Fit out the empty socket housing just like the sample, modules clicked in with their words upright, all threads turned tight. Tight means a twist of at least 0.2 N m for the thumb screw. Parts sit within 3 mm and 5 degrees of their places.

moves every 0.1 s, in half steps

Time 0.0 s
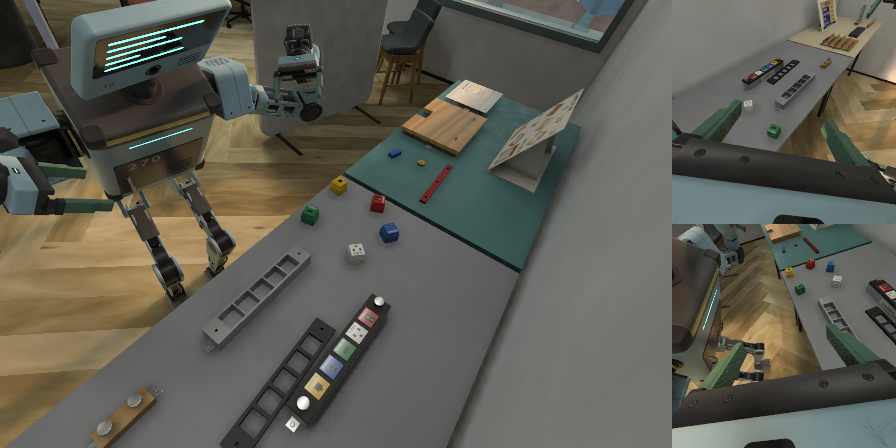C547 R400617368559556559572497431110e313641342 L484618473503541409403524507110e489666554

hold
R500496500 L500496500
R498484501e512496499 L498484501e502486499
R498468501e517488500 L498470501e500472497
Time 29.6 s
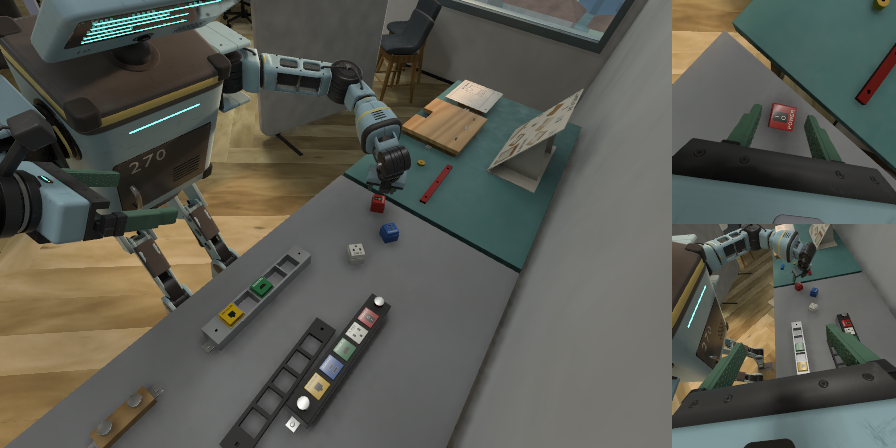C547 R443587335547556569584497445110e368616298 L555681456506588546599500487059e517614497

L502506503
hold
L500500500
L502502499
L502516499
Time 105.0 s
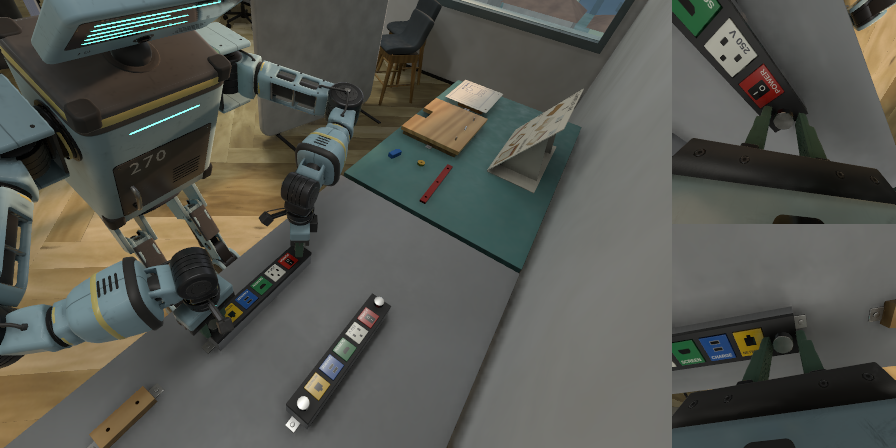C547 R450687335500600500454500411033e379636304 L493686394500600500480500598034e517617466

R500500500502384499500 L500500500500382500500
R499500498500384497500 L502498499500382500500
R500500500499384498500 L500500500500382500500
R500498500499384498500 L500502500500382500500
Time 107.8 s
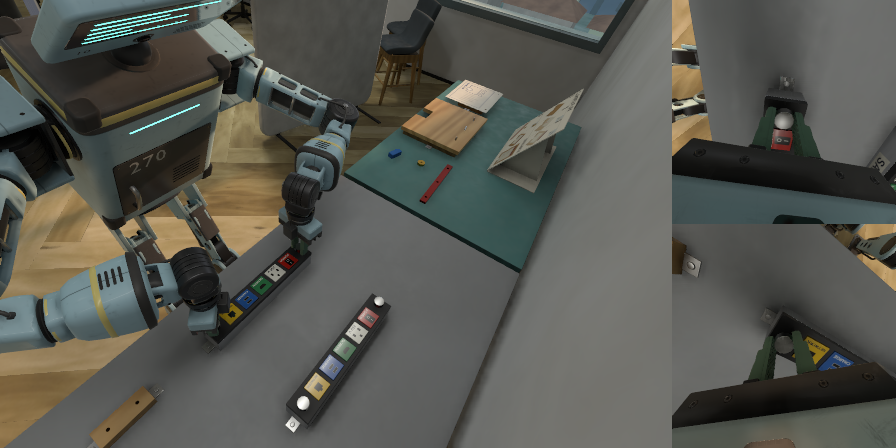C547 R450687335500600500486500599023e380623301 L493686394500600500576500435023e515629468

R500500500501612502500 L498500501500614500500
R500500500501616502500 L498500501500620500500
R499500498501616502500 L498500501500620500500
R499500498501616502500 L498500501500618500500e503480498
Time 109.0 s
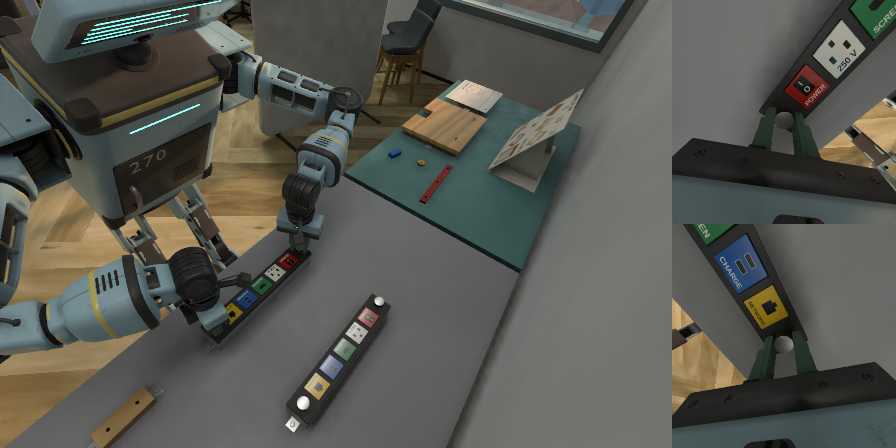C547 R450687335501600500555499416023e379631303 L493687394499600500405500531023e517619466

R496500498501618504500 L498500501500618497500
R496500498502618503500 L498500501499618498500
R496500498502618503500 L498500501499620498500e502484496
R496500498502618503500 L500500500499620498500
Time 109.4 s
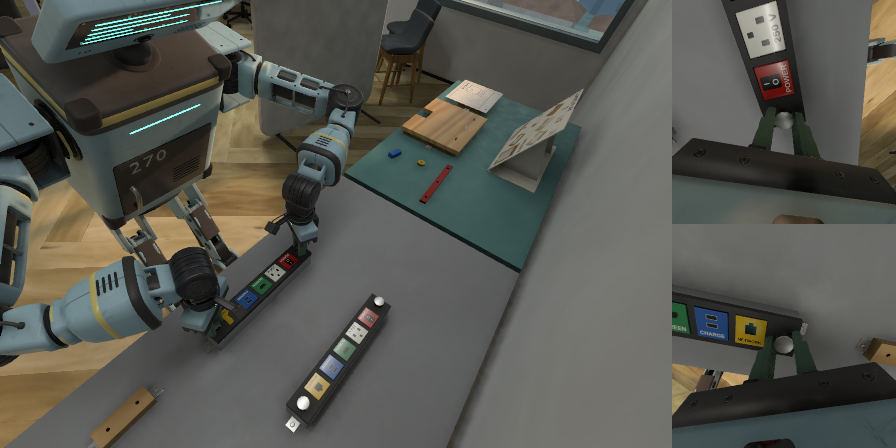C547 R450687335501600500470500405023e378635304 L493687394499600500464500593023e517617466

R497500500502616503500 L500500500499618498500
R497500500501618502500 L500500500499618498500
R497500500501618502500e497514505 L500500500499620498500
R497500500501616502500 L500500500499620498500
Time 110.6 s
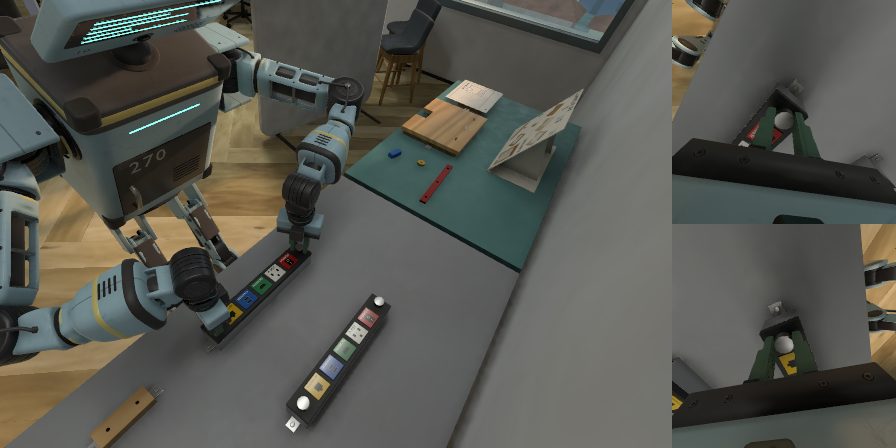C547 R450687335501600500431501572023e378645309 L493687394500600500599500484023e517612465

R499502498501500502510 L500500500500500500510
hold
hold
L500500500
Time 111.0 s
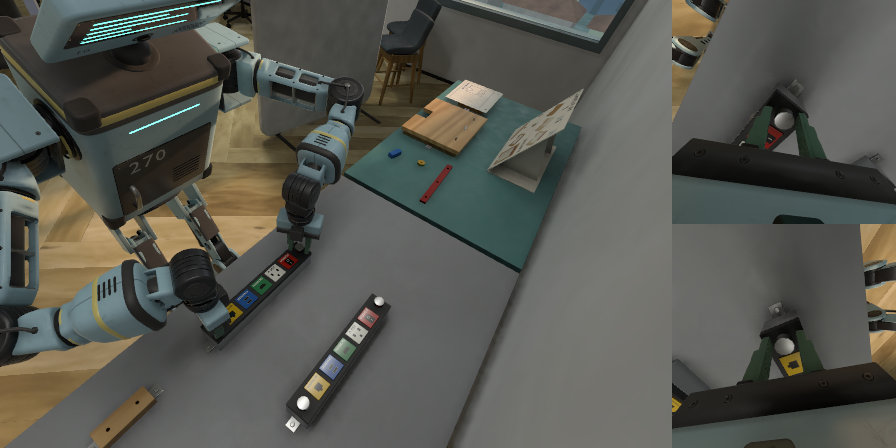C547 R450687335501600500431500572033e378645309 L493687394500600500599500484033e517612465

R500498500500490500500 L500500500500492500500
R500498500500450500500 L500500500500450500500
R500500500500406500500 L500500500500406500500e500500500
R500500500499386498500 L500500500500386500500
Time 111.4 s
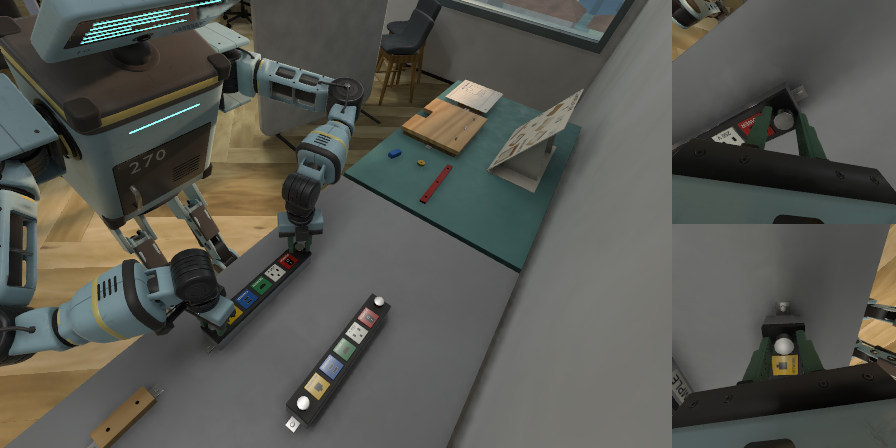C547 R450687334500600500406500533033e378643308 L493687394500600500595500531033e517613465

R500498500499380498500 L500500500500380500500
R500500503500380500500 L500500500500380500500
R500500500500380500500 L500500500500380500500
R500500500500382497500e501474489 L500498500500380500500e501506502
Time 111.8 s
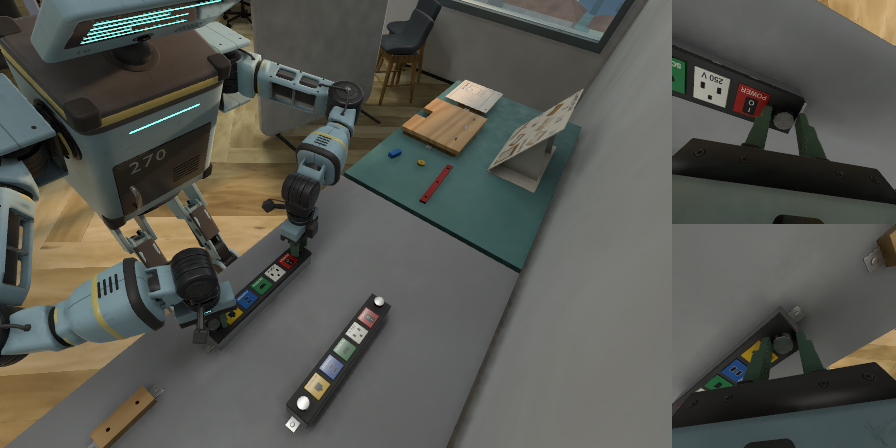C547 R450687335500600500416500446033e378639306 L493687394500600500535500594033e517615465

R500500500500382497500 L500500500500382500500
R500500500499382498500 L500500500500382500500
R500498500500382500500 L500500500500382500500
R500500500500382500500 L500500500500382500500e500506503
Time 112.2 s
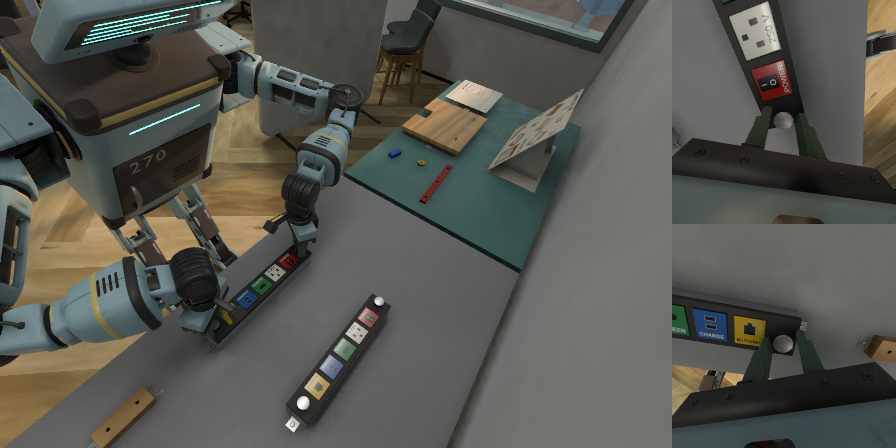C547 R449687335500600500478500402033e379634304 L493687394500600500459500591033e517617466

R500500500500382497500 L500500500499382498500
R500500500502382499500 L500500500499382498500
R500500500500380500500 L498502501498380501500
R500500500499382498500 L500500500498382501500e500510503
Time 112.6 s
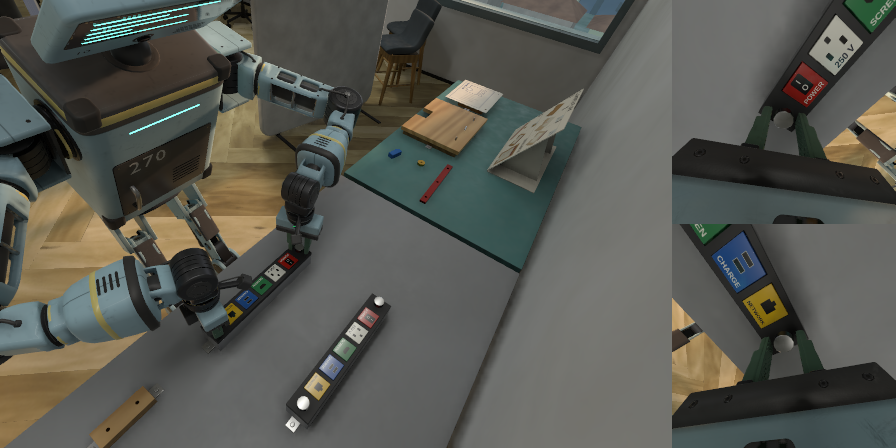C547 R449687335500600500562500422033e379631303 L493687394500600500403500525033e517620466

R501500502500390497500e502480496 L500500500500390500500
R500500500500430500500 L500500500500430500500
R502498499500474500500 L500500500500474500500
hold
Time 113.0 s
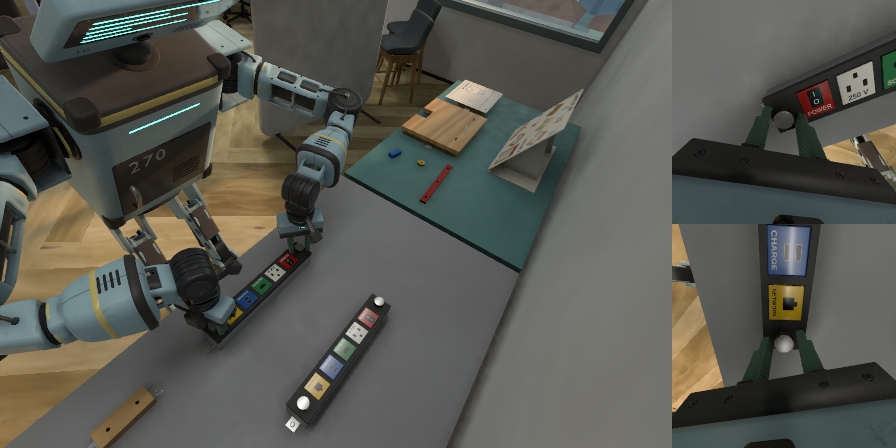C547 R450687335500600500593500464033e379628302 L493687394500600500404500472033e516620467

R500500500
R500500500500500500466 L500500500500500500466
R500500500 L500500500
hold
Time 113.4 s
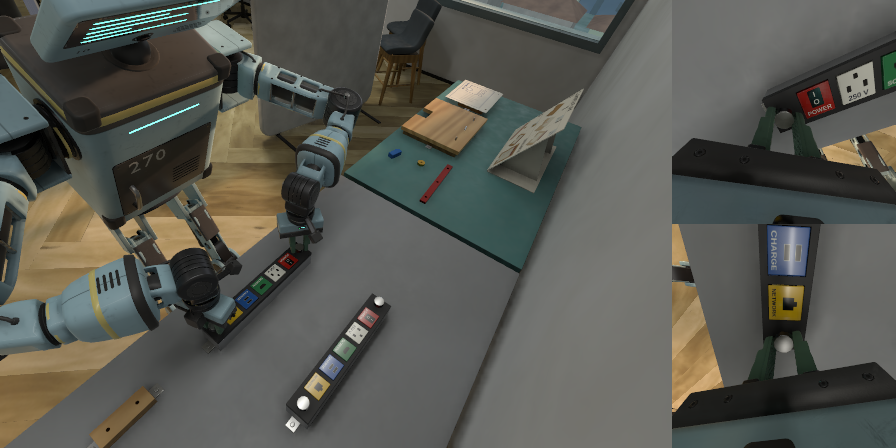C547 R450687335500600500594500465024e379628302 L493687394500600500404500472024e516620467

hold
R500500500500510500500 L500500500500508500500
R498500501500550500500 L500500500500546500500
R498500501500594500500 L500500500500586500500
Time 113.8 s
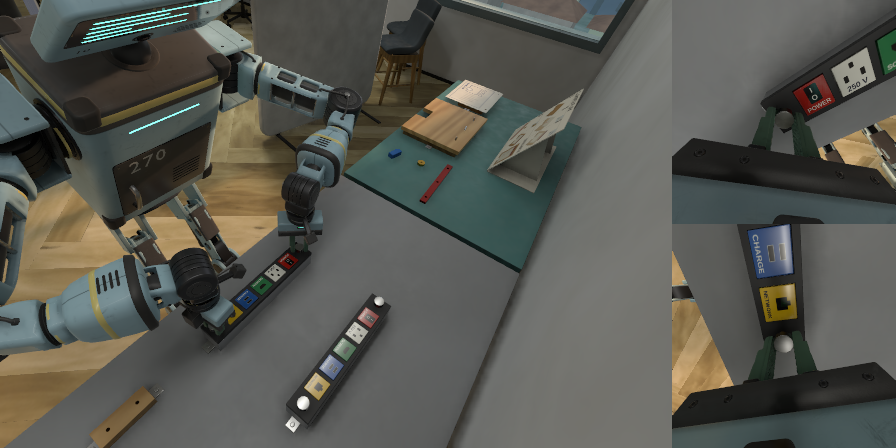C547 R450687335501600500581500442024e379629302 L493687394500600500400500495024e516620467

R500500500501614502500 L500500500500602500500
R500500500501618502500 L500500500500606500500
R500500500501618502500 L500500500500606500500
R500500500501618502500 L500500500500606500500
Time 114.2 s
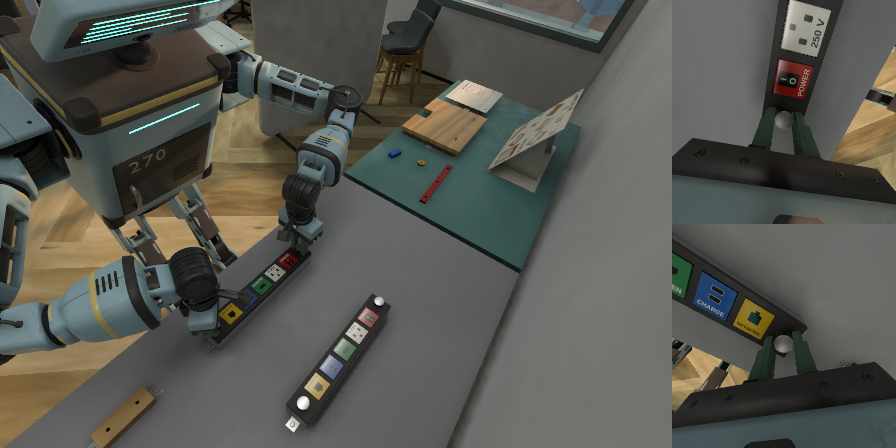C547 R450687335501600500507499400024e378633303 L493687394500600500426500568024e517618466

R500500500502618503500 L500500500500606500500e502484496
R500500500502618503500 L500500500500608500500
R500500500501616502500e500512503 L500500500500602500500
R500500497500616500500 L500500500499598498500
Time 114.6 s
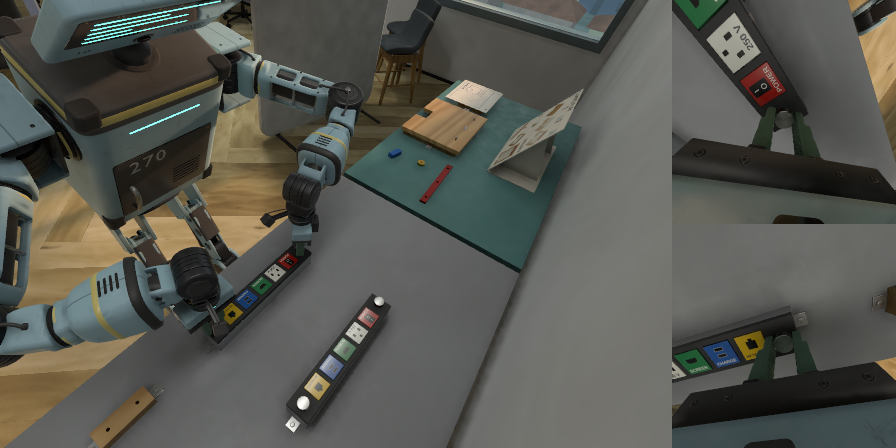C547 R450687335500600500427500431024e379637305 L493687394500600500496500600024e517616466

R500500497501606502500 L500500500499590498500
R500500497501592502500 L500500500500580500500
R500500497500584500500 L500500500500574500500
R500500497498584501500 L500500500500574500500e500488497
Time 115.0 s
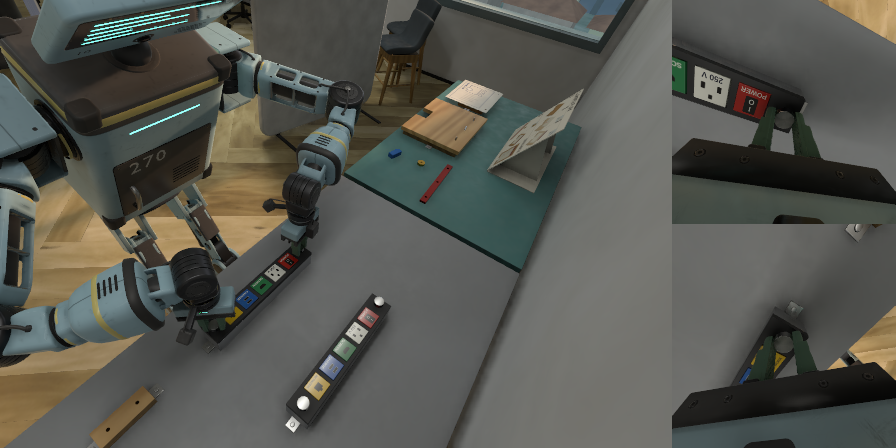C547 R450687335501600500400501493024e378640306 L493687394500600500552500586024e517615465

R499500498500584503500 L498500501500576497500
R499500498501578502500 L500500500500572497500
R499502498500550500500 L500500500500546500500
L500500500500518500500
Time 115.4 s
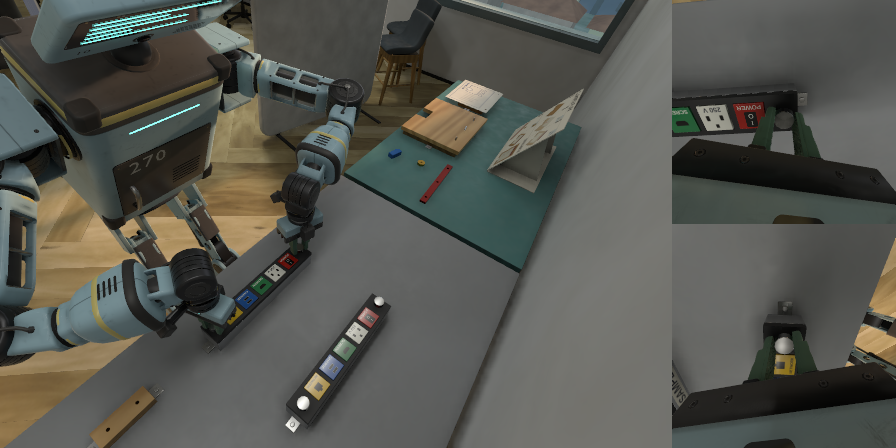C547 R450687335500600500406500535024e378643307 L493687394500600500581500559024e517613465

R500502500500506500500 L500500500500506500500
hold
hold
R501502502500502500521 L500500500500502500521
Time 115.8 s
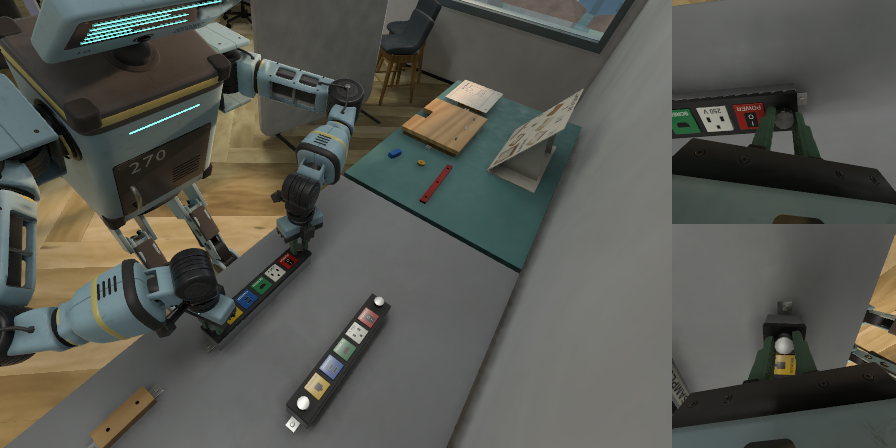C547 R450687335500600500407500536024e378643307 L493687394500600500581500558024e517613465

hold
hold
hold
hold
hold
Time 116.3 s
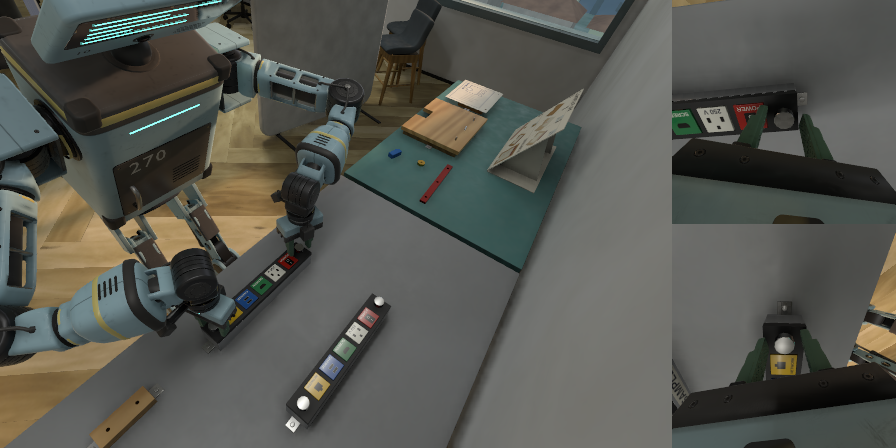C547 R450687335500600500407500537045e378643307 L493687394500600500582500558045e517613465

R499474498 L502474503
R496450495498498501500 L505450506501498502500
R497454492496486501500e509462485 L507450509505486503500
R495472491491472502500e508456484 L510466515509470508500
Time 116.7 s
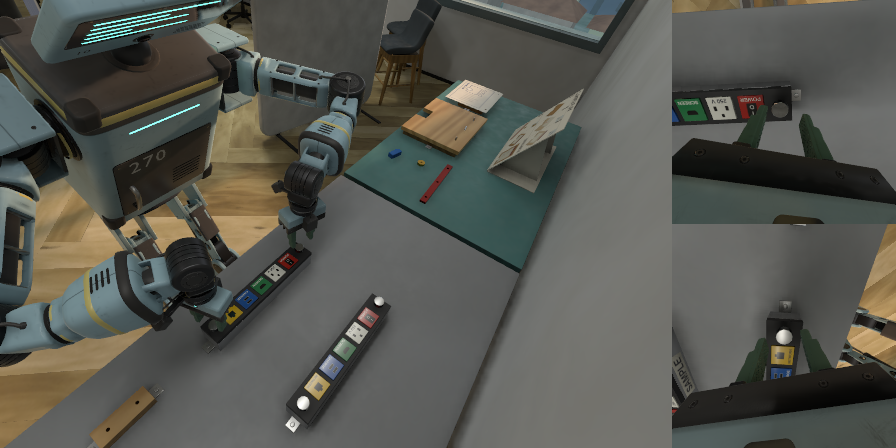C547 R449680334500600499406500533045e379638305 L494679395499600501579500561045e518609466

R494480487485454504500e508462488 L513474520513452513500
R496482485480438503500e507456487 L517476525516436520500
R498482484473426498500e498452484 L517480528517422528500
R499480480469416494500e485460484 L518482529513412533500
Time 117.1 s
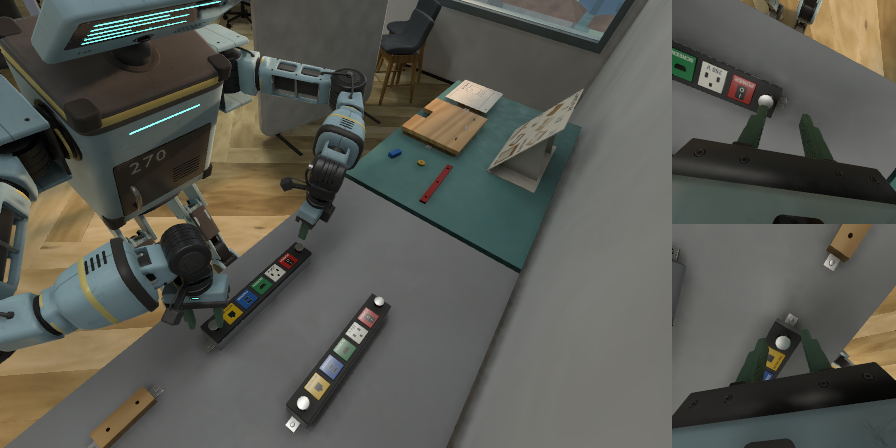C547 R449675330505598481402501481045e380629302 L498673401478597507535501594045e518609471

R502482480470410491500e468470485 L518484526507408535500
R502484483470408485500 L517486522503408536500
R503482485474408480500 L519484518496408537500e496512588
R504484486479408476500 L522486515490406536500e490512603
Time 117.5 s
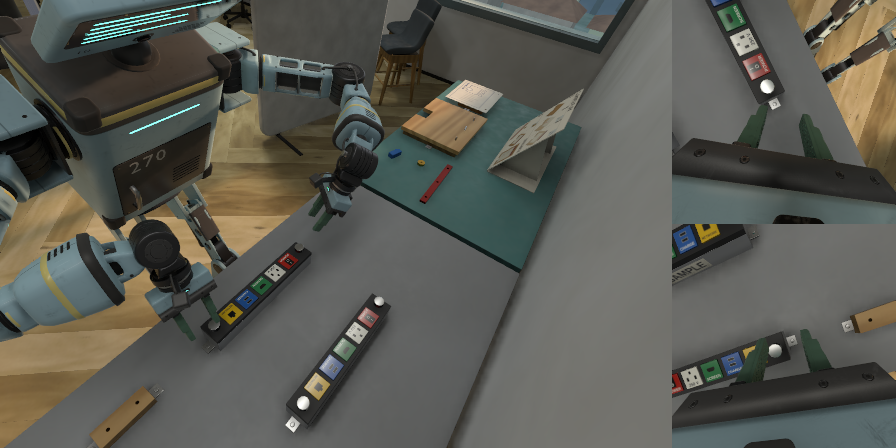C547 R449672327529592473431501428045e369623299 L502670405456589487474501596045e518612488

R505484491483408472500 L527484514483408534500e480512613
R502486493486408470500 L531486516478410530500e471512618
R502484496493422472500 L530484515479428522500
R499488498500436477500 L524488511483448514500
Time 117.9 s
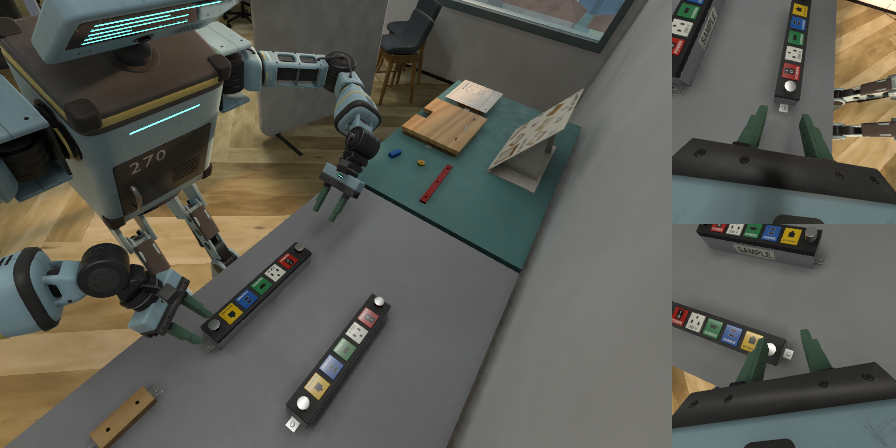C547 R449669325559581494489500401045e346619299 L508667409459574447421500561045e513614512

R500488497501442479500 L523490507485456510500
R499490496502446480500 L520494509488462507500
R498488497503452482500 L516492510491472505500
R496488498503456485500 L515494509491476502500
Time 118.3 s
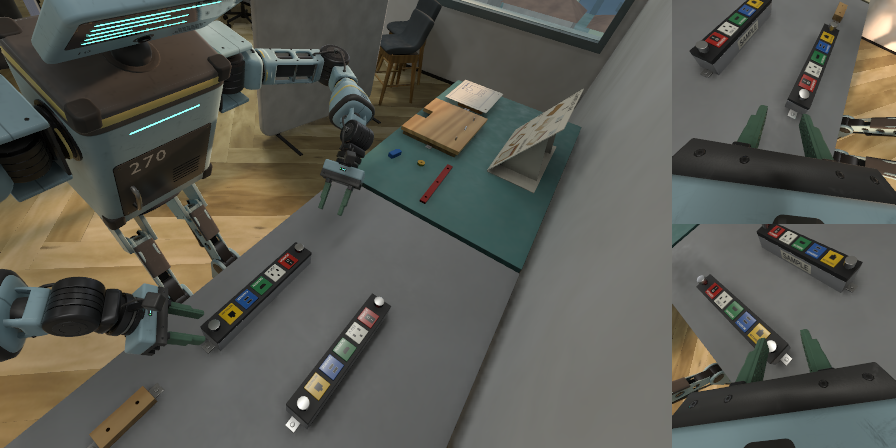C547 R449666325567570524533501405045e337616301 L513664411474566429406500534045e508614522

R496490498504458486500 L511496507494484502500
R496490498506460488500 L505500503497494502500
R497490500504472489500 L502500499
R498496501503486495500
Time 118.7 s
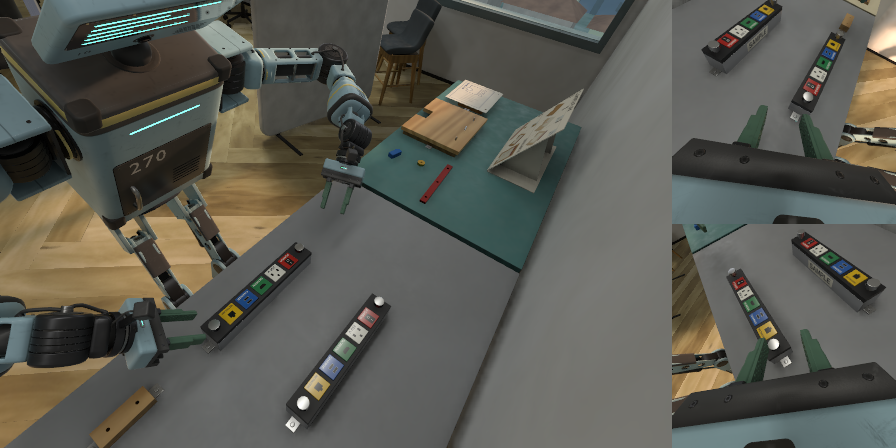C547 R448664324565564541554500416045e336617301 L514664411477564427404500529045e507614525

hold
hold
hold
hold
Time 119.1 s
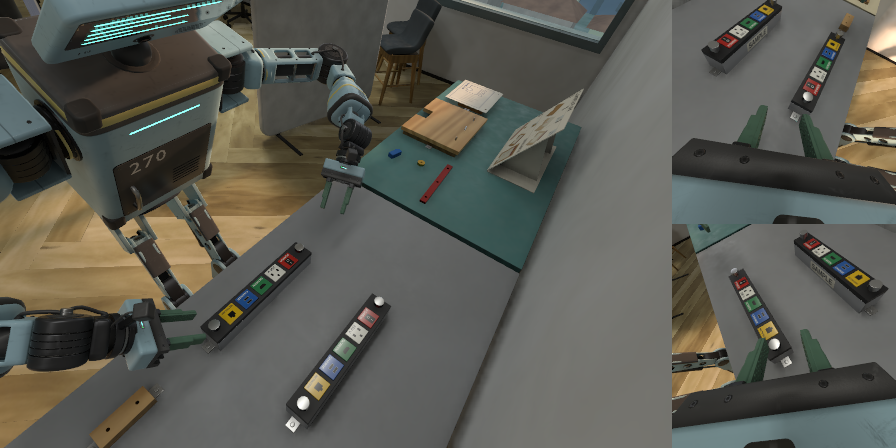C547 R448664324564564542555501416045e336617301 L514664411477564427404500529045e507614525

hold
hold
hold
hold
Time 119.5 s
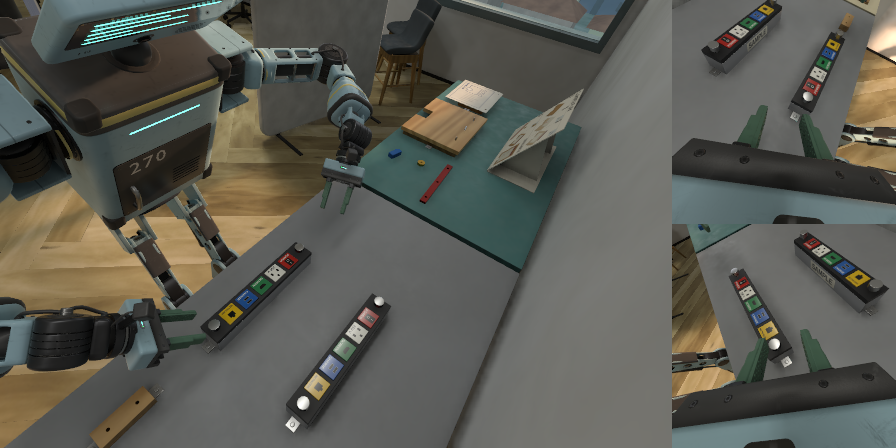C547 R448664324564564542555501416045e336617301 L514664411477564427404500529045e507614525

done
